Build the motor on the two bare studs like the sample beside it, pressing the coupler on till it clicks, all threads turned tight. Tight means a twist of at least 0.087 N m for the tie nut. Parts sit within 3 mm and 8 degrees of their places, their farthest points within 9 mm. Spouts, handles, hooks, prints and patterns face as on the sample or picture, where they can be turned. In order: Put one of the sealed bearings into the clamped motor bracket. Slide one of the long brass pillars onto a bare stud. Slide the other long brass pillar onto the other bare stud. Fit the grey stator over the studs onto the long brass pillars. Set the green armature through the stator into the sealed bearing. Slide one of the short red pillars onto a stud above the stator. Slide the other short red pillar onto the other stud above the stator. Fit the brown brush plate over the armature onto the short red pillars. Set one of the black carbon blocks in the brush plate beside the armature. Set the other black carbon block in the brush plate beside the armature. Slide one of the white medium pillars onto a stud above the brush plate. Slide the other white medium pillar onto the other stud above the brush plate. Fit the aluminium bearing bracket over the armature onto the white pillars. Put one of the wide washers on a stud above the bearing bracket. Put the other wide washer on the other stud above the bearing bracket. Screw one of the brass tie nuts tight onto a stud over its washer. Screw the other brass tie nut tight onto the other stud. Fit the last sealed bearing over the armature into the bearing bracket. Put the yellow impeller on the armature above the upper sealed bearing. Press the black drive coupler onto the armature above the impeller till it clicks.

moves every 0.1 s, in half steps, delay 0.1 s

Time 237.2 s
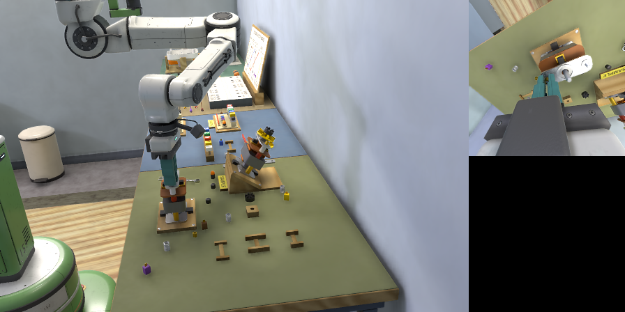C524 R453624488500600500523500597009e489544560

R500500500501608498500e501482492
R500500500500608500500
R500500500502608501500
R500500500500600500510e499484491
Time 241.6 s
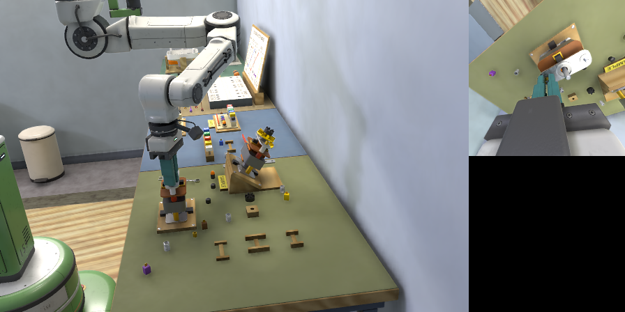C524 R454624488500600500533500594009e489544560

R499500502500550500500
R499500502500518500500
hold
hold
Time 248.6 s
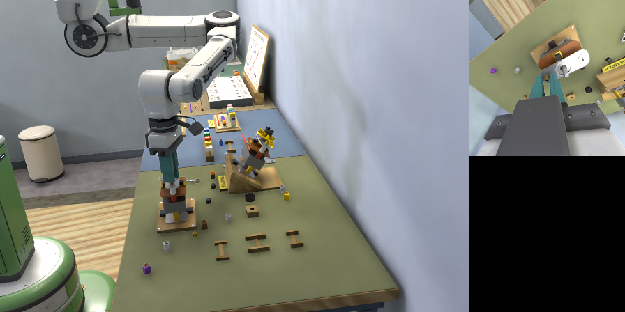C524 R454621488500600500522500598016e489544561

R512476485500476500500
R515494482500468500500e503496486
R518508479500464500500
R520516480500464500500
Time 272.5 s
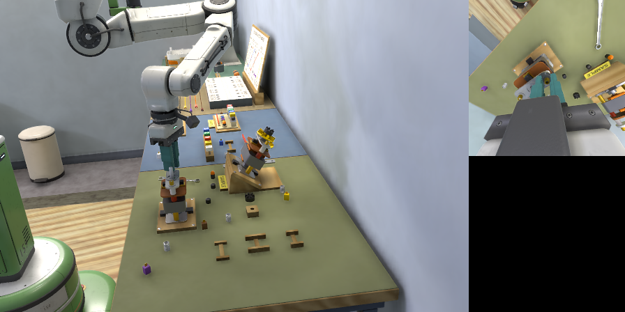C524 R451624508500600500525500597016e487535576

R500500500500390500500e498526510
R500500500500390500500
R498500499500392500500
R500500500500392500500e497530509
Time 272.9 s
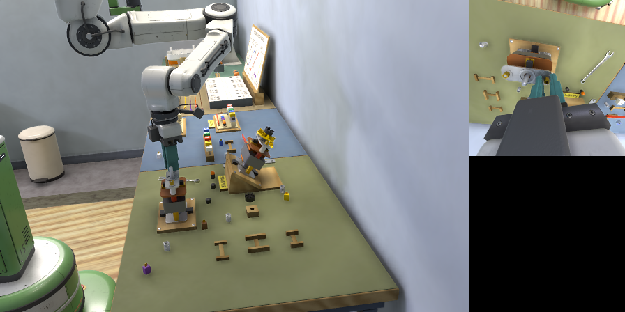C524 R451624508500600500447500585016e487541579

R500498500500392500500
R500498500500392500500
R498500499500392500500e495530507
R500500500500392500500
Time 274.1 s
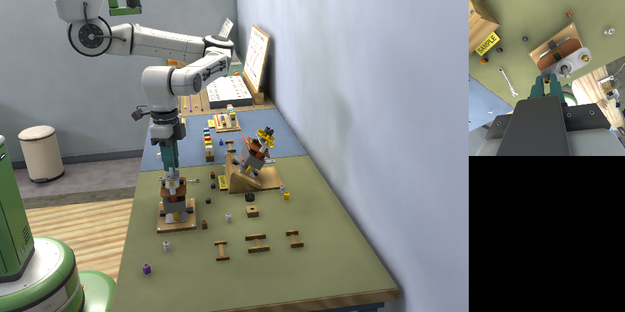C524 R451624508500600500483500401016e482565585

R500498500501398498500
R500500500500436500500
Re497504503
R500500500500496500500
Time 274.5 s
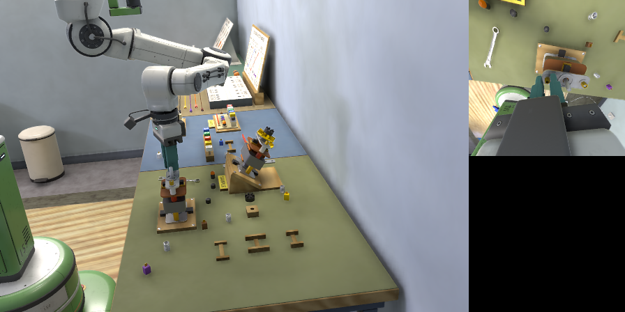C524 R451624508500600500548500412016e479573585

R498500499500500500484
hold
R500498500
hold
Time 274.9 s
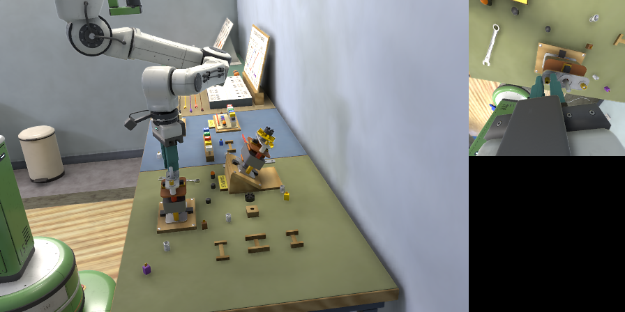C524 R451624508500600500549500413016e479572585

hold
hold
R499500502500508500500
R499500502500544500500
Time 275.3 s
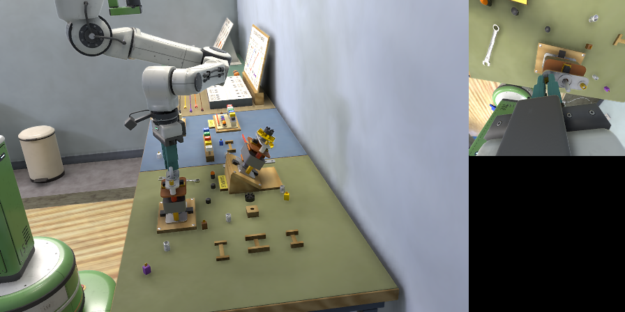C524 R451624508500600500549500413009e479572585

R499500502500584500500e514464497
R499500502500604500500
R499500502500610500500e515454495
R499500502501610498500
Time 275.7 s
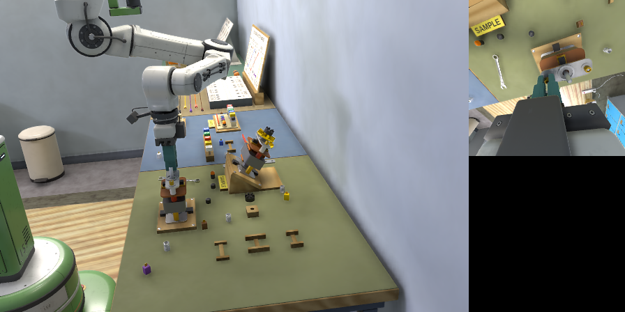C524 R451624508500600500490500400009e481566585

R499500502501608498500
R499500502502608501500e512456490
R499500502502610501500
R500500500503610499500
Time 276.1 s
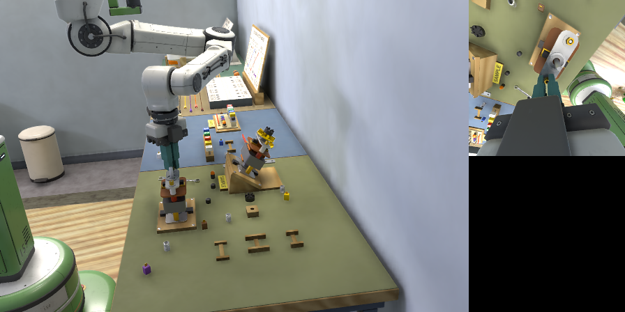C524 R451624508500600499421500439009e484557584

R500500500503608499500e511460483
R498500499500608500500
R497500501500608500500
R497500501500608500500e505466487
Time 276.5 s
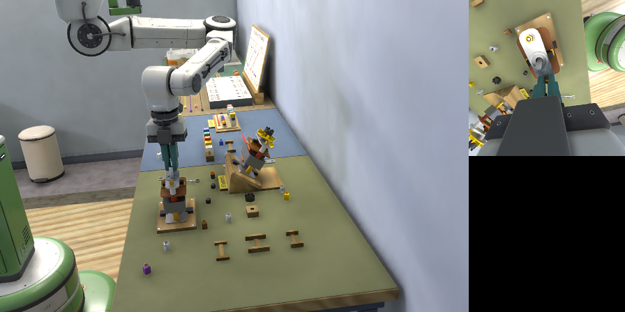C524 R451624508500600500401500515009e486549582

R497500501500608500500
R497500501500608500500
R497500501500608500500e506466485
R497500501502610501500
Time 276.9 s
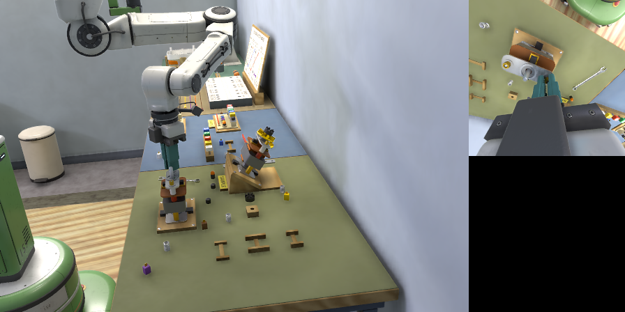C524 R451624508500600499442500581009e487543580

R497500501503610499500
R497500501500608500500
R497500501500608500500e500474487
R497500501502608501500
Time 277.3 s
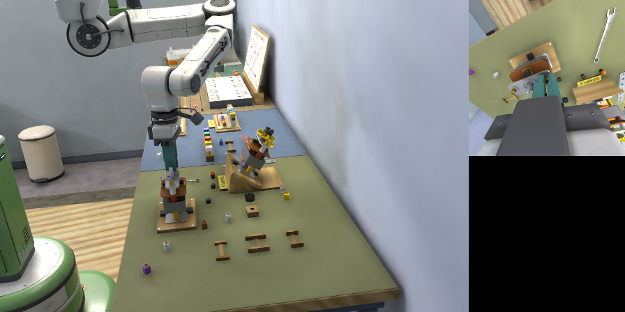C524 R451624508500600500518500598009e487537577

R497500501502608501500
R497500501502608501500e501474485
R497500501502608501500
R497500501502608501500
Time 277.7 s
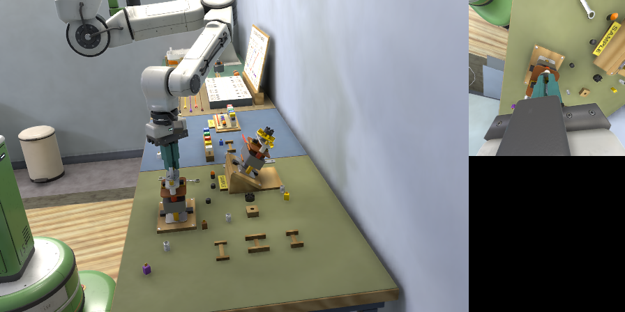C524 R451624508500600500584500555009e488531574

R497500501500602500510e499478487
R497500501500564500507
R499500502502524501500
hold
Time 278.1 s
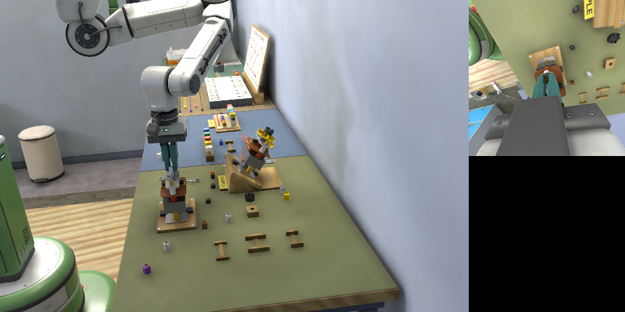C524 R451624508500600500600500499016e487527572

hold
hold
hold
hold
R498500499500456500500
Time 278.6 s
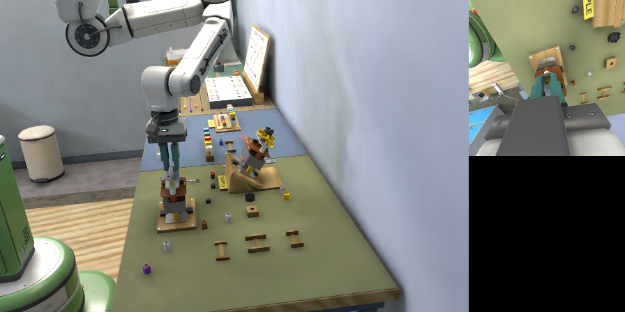C524 R451624508500600500600500499016e487527572

R498500499500410500500
R500498500498392499500e500520513
R500498500498392499500
R500500500500392500500
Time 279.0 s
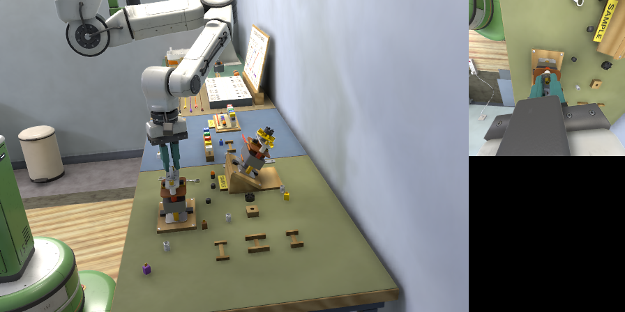C524 R451624508500600500587500549016e488530574

R500500500500392500500e499524508
R500500500500392500500
R500500500500392500500e499520508
R500500500500392500500
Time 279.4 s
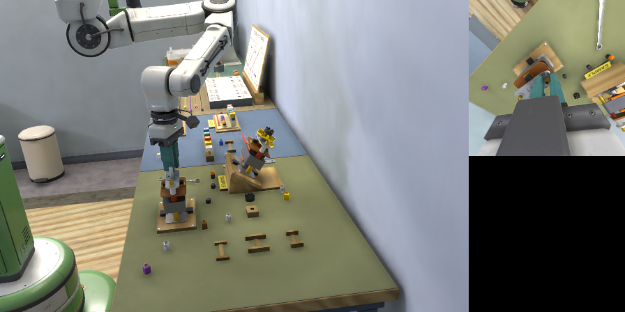C524 R451624508500600500525500597016e487535576

R500498500500392500500
R500500500500392500500
R500500500501392498500e498528506
R498500499500392500500
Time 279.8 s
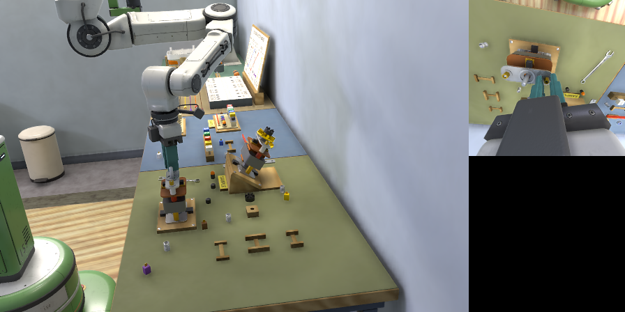C524 R451624508500600500448500585016e487542579

R498500499500392500500e497526508
R500500500500392500500
R500498500500392500500
R499500502500390500500e494532511
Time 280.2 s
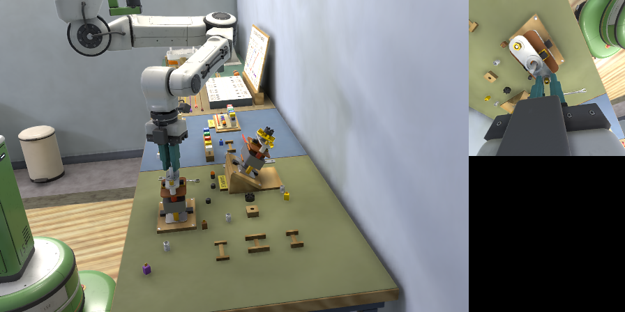C524 R451624508500600500402500521016e486548581

R500500500500392500500
R500500500500392500500
R500500500500392500500e491536507
R500500500500392500500
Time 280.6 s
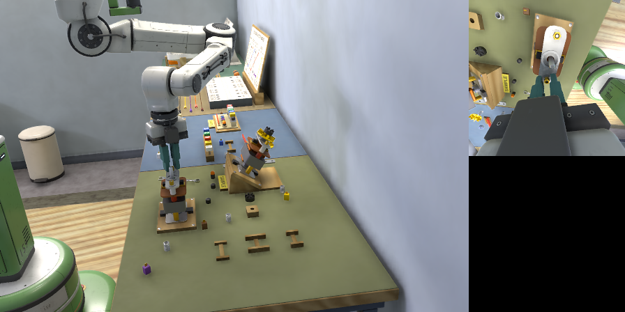C524 R451624508500600500417500444016e485556583

R500498500500392500500
R500498500500392500500e487540506
R498500499501392498500
R500500500501392498500e487540501
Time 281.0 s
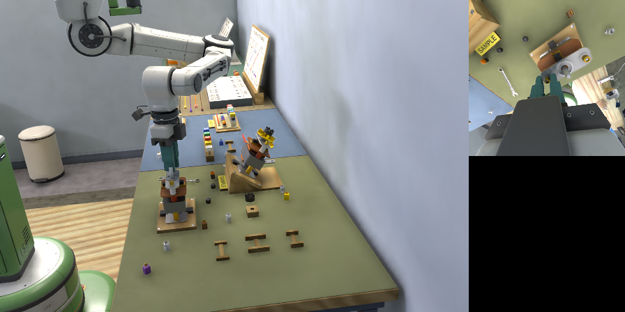C524 R451624508500600500483500401016e482564585

R500500500498398499500
R500500500498436499500
R498500499500478500500
hold
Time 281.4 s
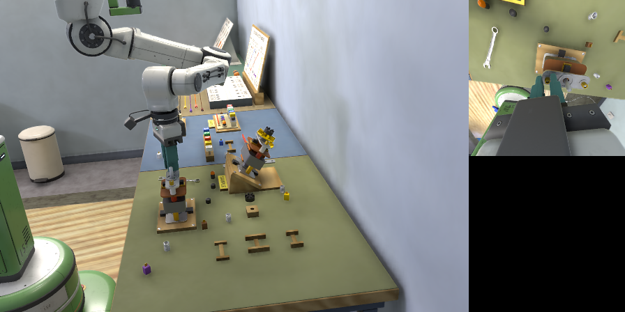C524 R451624508500600500548500412016e479572586

R500500500500500500484
hold
hold
hold
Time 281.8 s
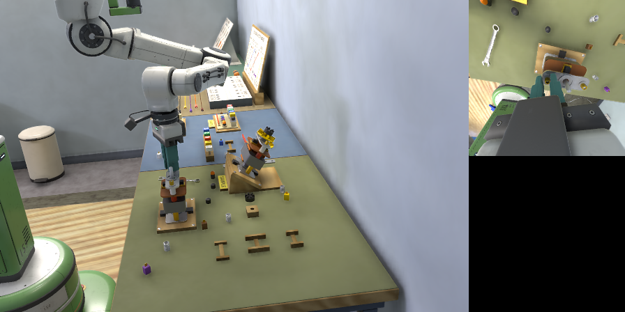C524 R451624508500600500549500413016e479573586

hold
hold
R497498501500508500500
R497498501500544500500e510476497
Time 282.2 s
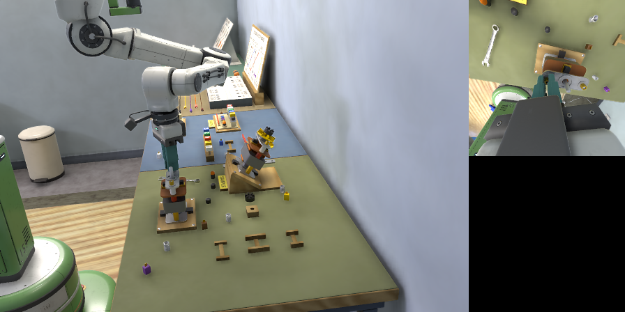C524 R451624508500600500549500413009e479573586

R497498501502586501500
R499498502502606501500e517452494
R499498502502608501500
R499498502502608501500
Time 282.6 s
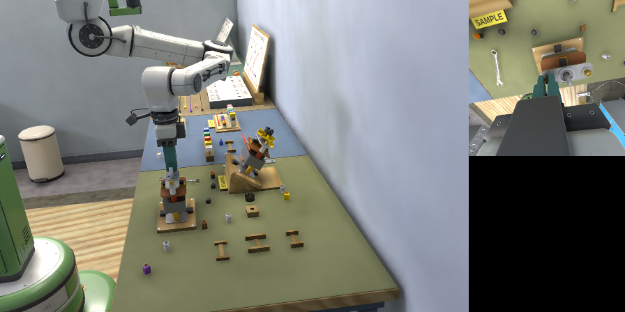C524 R451624508500600500500500400009e482566585

R497498501502610501500e514456490
R497498501502610501500
R497498501500608500500e510456489
R497498501500608500500
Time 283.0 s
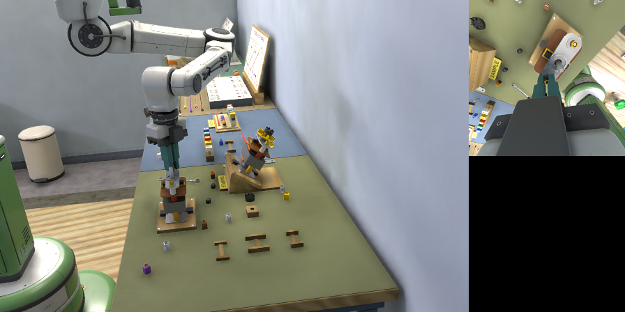C524 R451624508500600500428500431009e484557584

R497498501503608499500
R497498501503608499500e509464486
R497498501502610501500
R497498501500610500500e505462487
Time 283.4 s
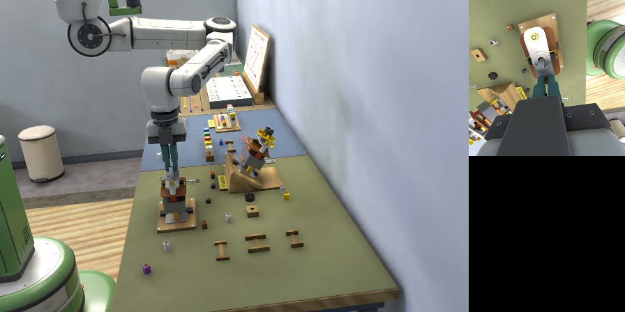C524 R451624508500600500400500504009e486549581

R497498501500608500500
R497498501502608501500
R497498501502608501500e506466483
R497498501500608500500
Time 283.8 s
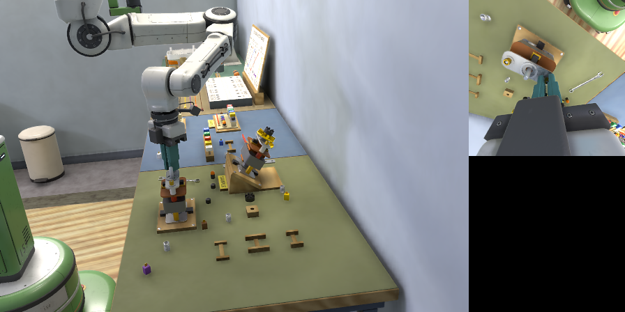C524 R451624508500600500434500575009e487543579

R497498501500610500500
R497498501502610501500e503470486
R497498501502608501500
R497498501500608500500
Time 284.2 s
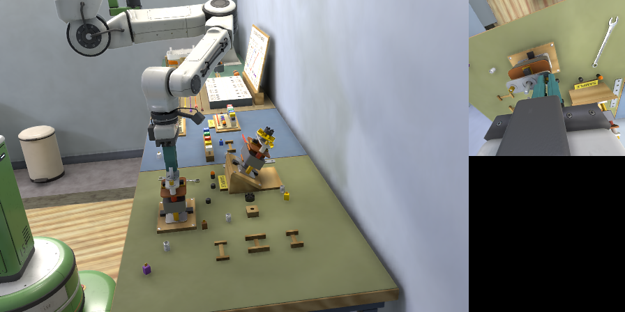C524 R451624508500600500509500600009e488536576

R497498501500608500500e499474485
R497498501500610500500
R497498501502610501500
R497498501502608501500e500472483
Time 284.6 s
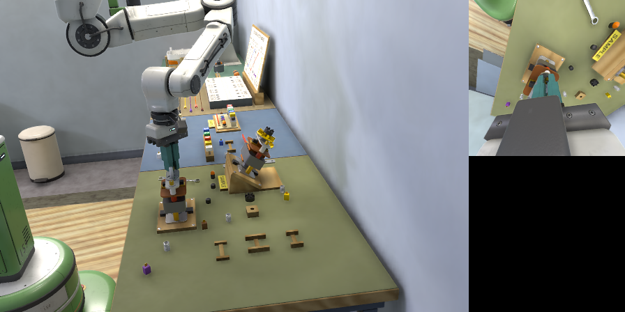C524 R451624508500600500578500563009e488531574

R497498501500600500510
R497498501500564500507
hold
R497498501502504501500
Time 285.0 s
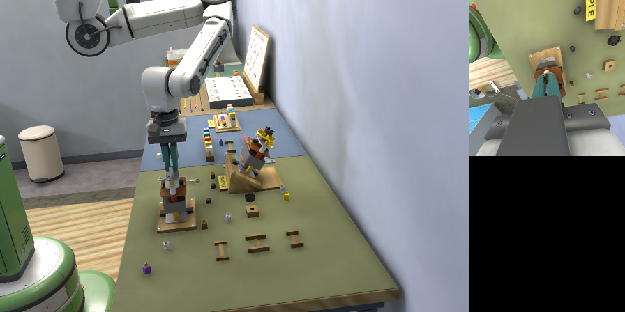C524 R451624508500600499600500501009e487527572

hold
hold
hold
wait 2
R500500500498456499500
